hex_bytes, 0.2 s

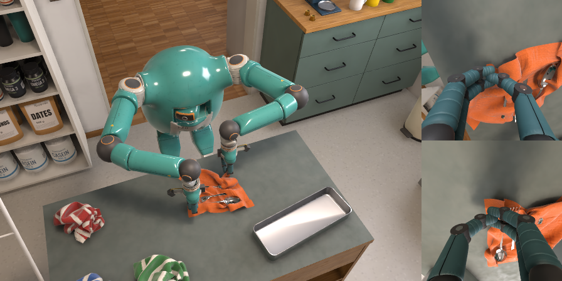R -73 1198 715, 0 100 2, -19 -2 98, 0, tips 0 2 138, 12 1 141, -12 2 141. L 60 1196 882, 1 100 0, 20 0 -98, 0, tips 0 -1 139, 12 -3 142, -12 0 141. Base. Camera 2101, -1 76 66, 100 1 0

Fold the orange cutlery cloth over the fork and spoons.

80880A7997F98139A1C628007F280280080080080080080080680A79881380C9A4C8C80080F8018007ED8038007D0806800800800
